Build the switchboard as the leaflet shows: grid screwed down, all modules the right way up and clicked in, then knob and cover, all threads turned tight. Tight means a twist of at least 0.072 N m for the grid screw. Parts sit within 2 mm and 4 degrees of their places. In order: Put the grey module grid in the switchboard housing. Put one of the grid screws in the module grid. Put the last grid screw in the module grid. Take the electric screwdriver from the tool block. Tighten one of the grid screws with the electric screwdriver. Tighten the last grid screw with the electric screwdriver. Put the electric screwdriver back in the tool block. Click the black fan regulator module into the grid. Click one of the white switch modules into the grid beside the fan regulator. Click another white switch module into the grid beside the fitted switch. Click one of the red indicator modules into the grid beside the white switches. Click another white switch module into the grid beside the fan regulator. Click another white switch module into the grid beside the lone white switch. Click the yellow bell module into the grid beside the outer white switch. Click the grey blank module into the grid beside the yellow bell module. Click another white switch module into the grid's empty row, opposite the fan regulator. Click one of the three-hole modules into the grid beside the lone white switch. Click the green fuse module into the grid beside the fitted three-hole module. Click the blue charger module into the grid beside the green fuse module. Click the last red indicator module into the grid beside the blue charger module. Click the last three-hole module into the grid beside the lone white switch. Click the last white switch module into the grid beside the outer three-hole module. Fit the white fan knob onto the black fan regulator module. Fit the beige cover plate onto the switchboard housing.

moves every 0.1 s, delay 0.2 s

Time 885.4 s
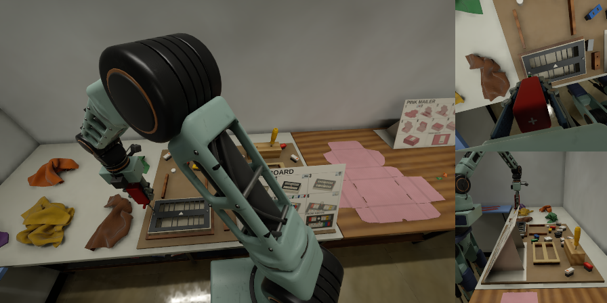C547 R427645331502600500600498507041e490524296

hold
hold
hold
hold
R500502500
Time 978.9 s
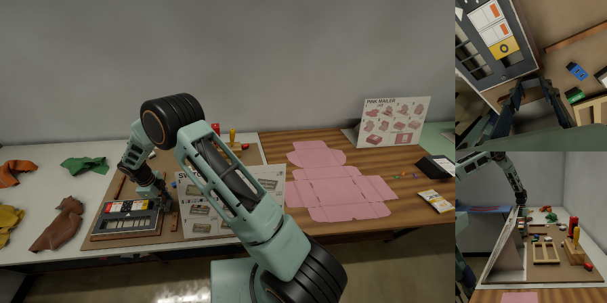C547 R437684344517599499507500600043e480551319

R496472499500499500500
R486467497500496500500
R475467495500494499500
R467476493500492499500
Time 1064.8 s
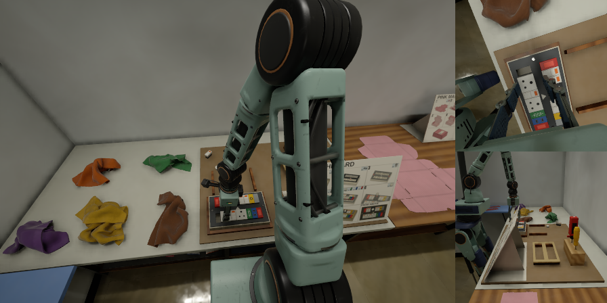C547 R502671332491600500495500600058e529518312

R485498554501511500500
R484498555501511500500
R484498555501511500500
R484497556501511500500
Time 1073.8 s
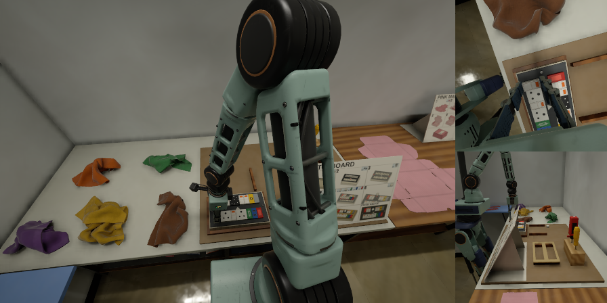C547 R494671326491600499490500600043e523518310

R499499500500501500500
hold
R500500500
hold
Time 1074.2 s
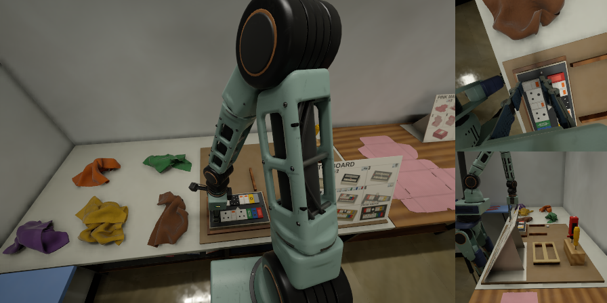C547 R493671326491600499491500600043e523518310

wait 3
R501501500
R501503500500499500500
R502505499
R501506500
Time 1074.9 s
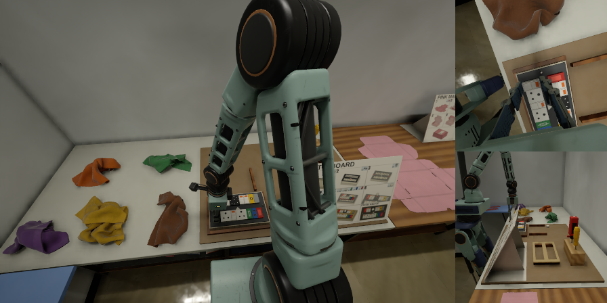C547 R493671326491600499491500600043e523518310

R500506500
R500508500
R500500500
hold
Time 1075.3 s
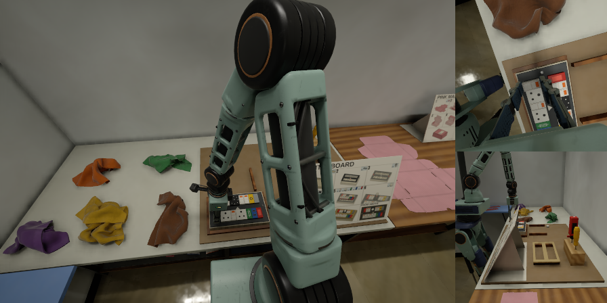C547 R493673326491600499490500600043e522519312

hold
hold
hold
hold
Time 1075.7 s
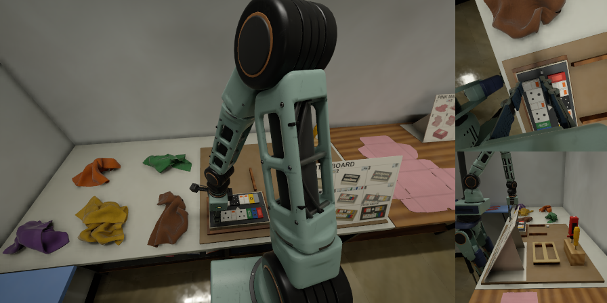C547 R494672326491600499490500600043e522518311

R500499500
R500497500
hold
hold
R499499500
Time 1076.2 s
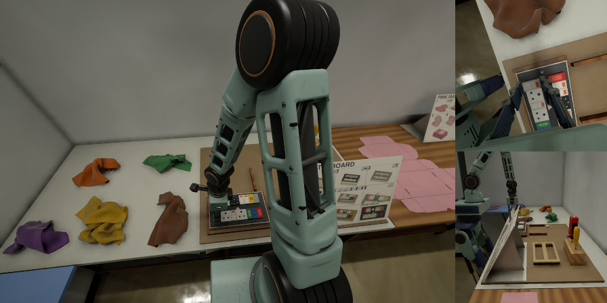C547 R494672326491600499490500600043e522518310

R498499500
hold
R499500500
hold
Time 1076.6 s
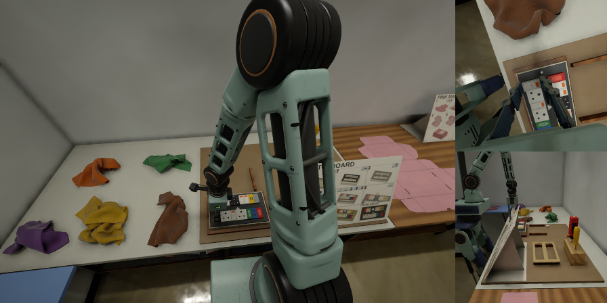C547 R493671326491600499490500600043e523518310

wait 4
R500501500
R501503500
R501505500500501500500
R501506500
R500506500
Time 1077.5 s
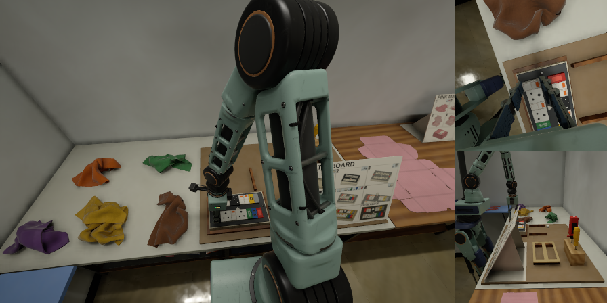C547 R493672326491600499490500600043e522518311

R500509500
R500500500
hold
hold
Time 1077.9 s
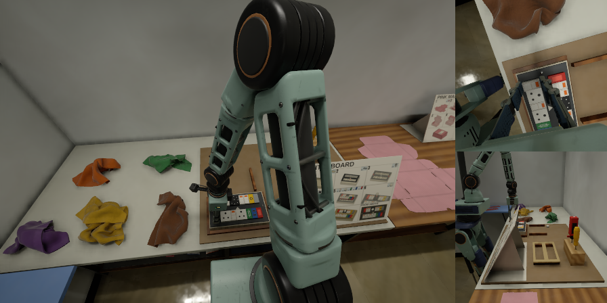C547 R493673326491600499491500600043e521519312

hold
hold
hold
R500499500
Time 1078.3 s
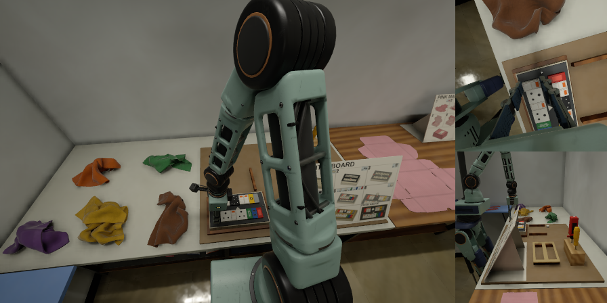C547 R493672326491600499491500600043e522519311

R500497500
hold
hold
R499499500
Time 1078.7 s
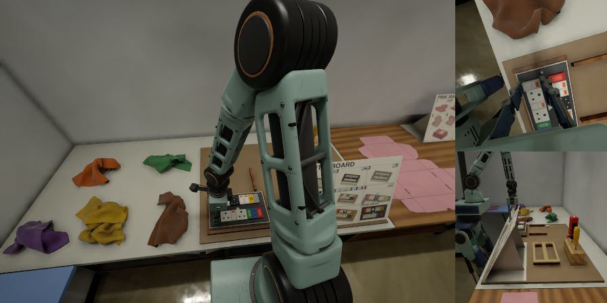C547 R493672326491600499491500600043e522518310

hold
hold
hold
hold
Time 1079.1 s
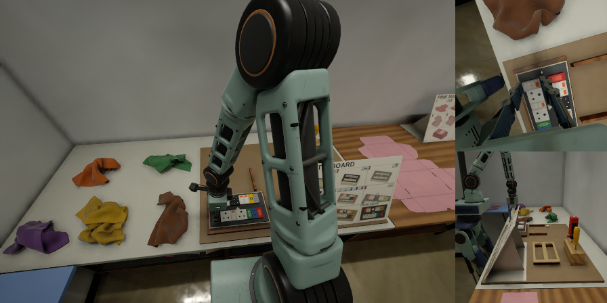C547 R493671326491600499491500600043e522518310

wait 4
R501501500
R502502500
R503503501
R502505501
R501506501
R500506500
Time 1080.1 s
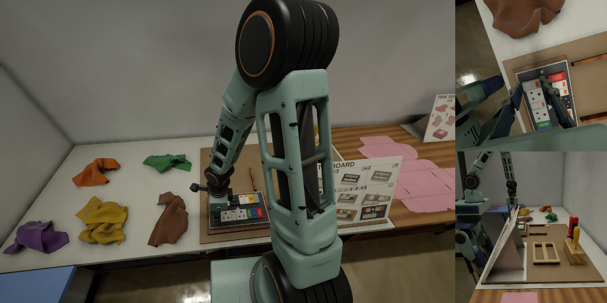C547 R494672326491600499491500600043e522518311

R500505500
R500506500
R500507500
R499507500500500499500
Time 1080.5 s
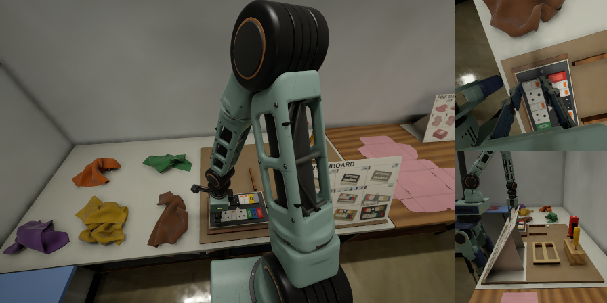C547 R494674326491600499491500600043e521520313

R500507500
R500509500
R500500501
hold
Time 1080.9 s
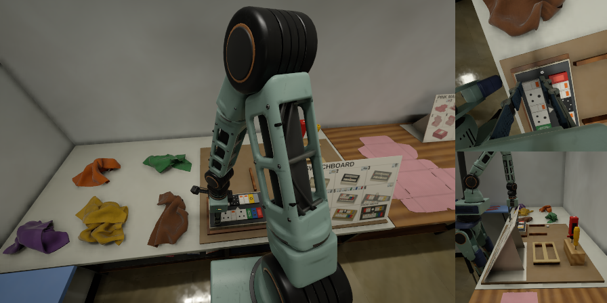C547 R494676326492600499491500600043e518521314

hold
hold
hold
hold
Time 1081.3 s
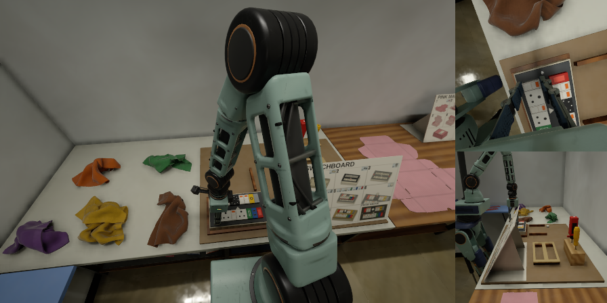C547 R494676326492600499491501600043e519521314

R500500500
hold
hold
hold
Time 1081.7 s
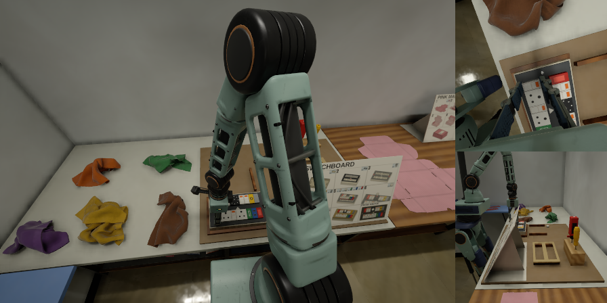C547 R494677326492600499491500600043e518521314

R500499500500500500510
hold
hold
hold
hold
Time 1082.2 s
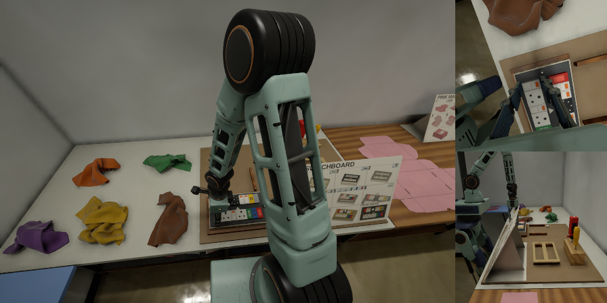C547 R494677326492600499491500600050e518521314

R500498500
R500495500
R500490504500503500500
R499485511499507500486
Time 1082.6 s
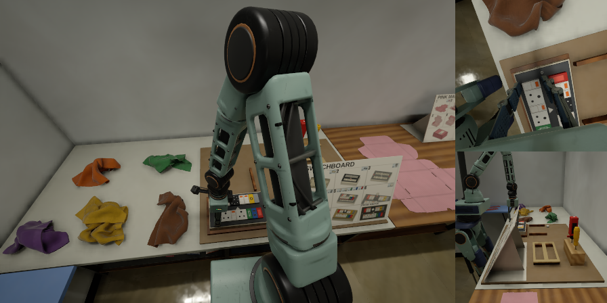C547 R494676326492600499491500600053e519521314

R498486526498516499500
R498492544498528498500
R497498556498536498500
R496500561498538498500
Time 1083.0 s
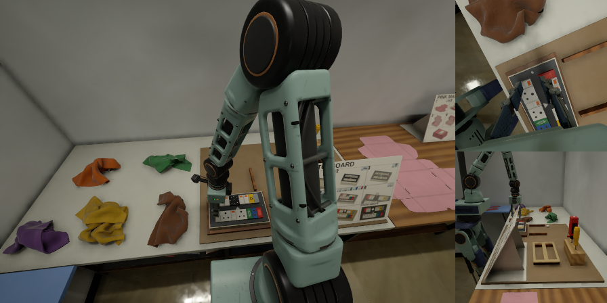C547 R494670335493600499510502599040e524519312

R496501562499539498500
R496501563499540498500
R496501562500540498500
R497500562500539497500
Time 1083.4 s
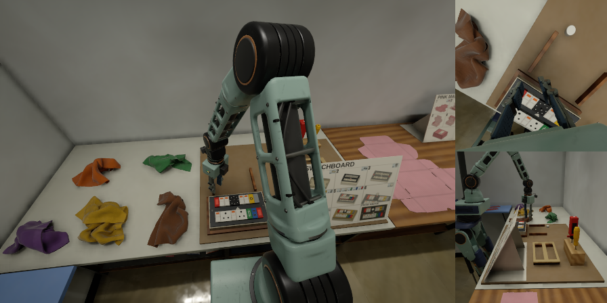C547 R493671361496600498564504577039e521525320

R496501560501537497500
R496503559501537498500
R497507547501529499500
R498513530502518499500
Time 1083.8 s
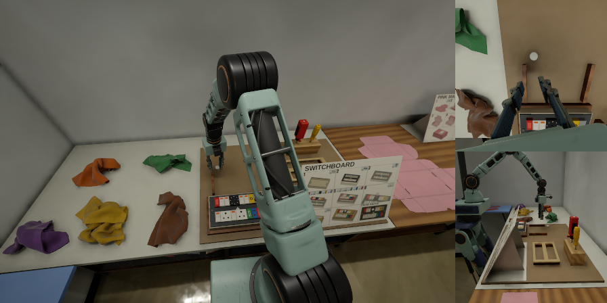C547 R491671388499600498596501528039e514537329

R499514515502509499500
R499509505
R500504501
R500501500501500500500
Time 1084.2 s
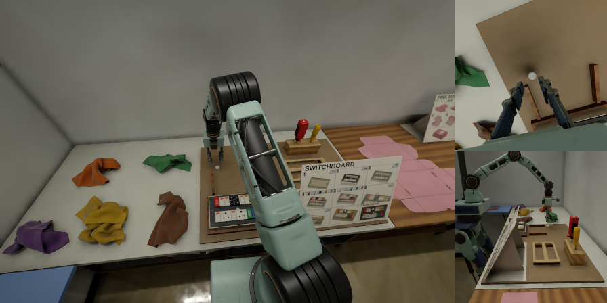C547 R491676400501600499600499503039e509549336

hold
hold
hold
R501502500
R501505501
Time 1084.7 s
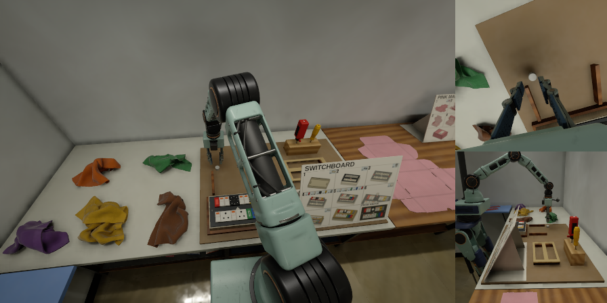C547 R491677400501600499600499502039e509549336

R502513501500500501500
R503519502
R503522501
R501519500
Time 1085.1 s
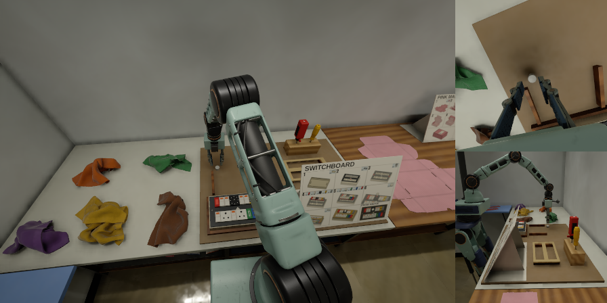C547 R492681400500600499600500502039e509551337

R500513500
R500506501
R500503500
hold
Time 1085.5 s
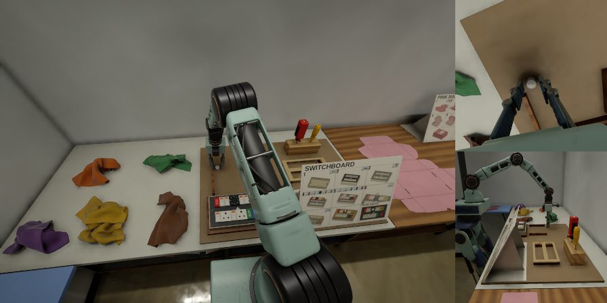C547 R492688401500600499600500502039e509556340

hold
R500499500501499500476
hold
R500500500500500500500
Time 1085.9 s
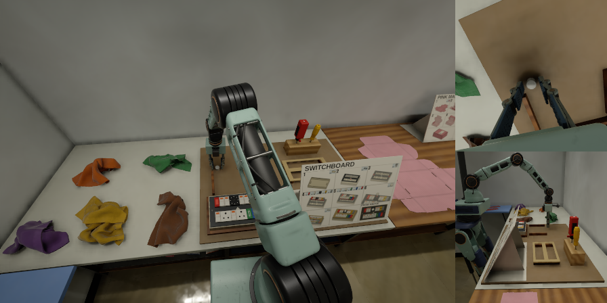C547 R492688400500600499600500502039e509556340

hold
hold
hold
hold
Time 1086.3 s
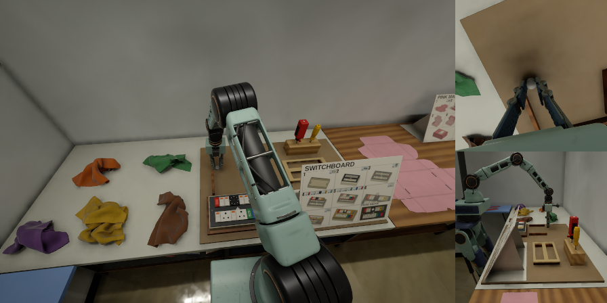C547 R492688401500600500600500503023e509556340

hold
R500499500
R500496499
R501488497
R503480492
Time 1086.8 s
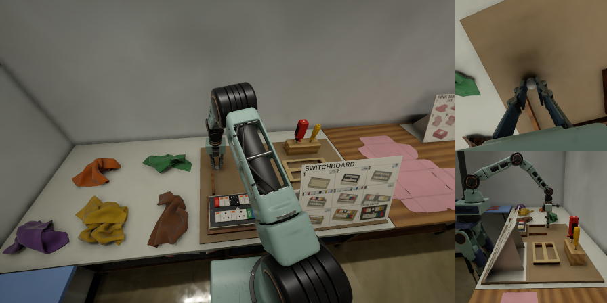C547 R492688401500600500600500503023e509556340

R508477480
R513480466
R517483456
R519485451
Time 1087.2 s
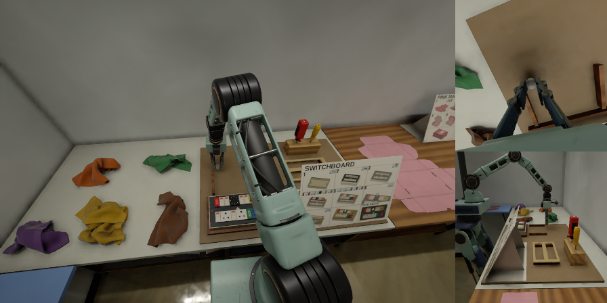C547 R493682398500600501600500503023e511548336

R519486449
R519487449
R520487448
R520487449
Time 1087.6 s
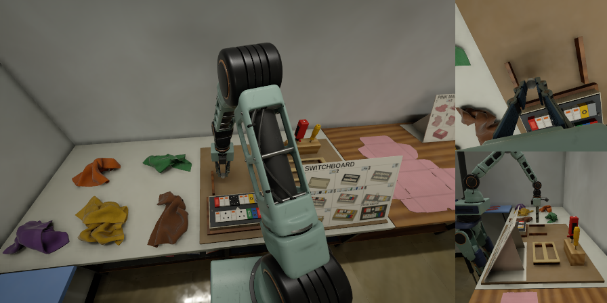C547 R501674375499600501600501503023e515532324

R519489453
R516493458
R511502471
R506508484
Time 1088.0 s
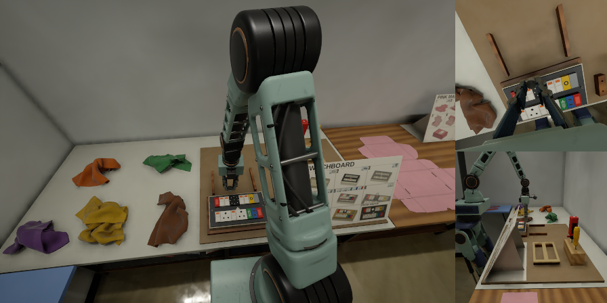C547 R510668353500600501600500503023e520520312

R502509494
R501505498
hold
hold
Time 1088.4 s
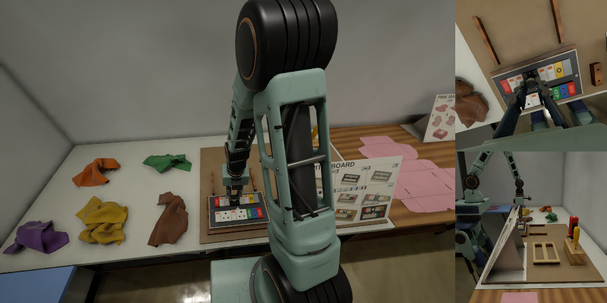C547 R513670344500600500600500503023e521518310

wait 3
R500501501
R500503503
R501505504
R501505503
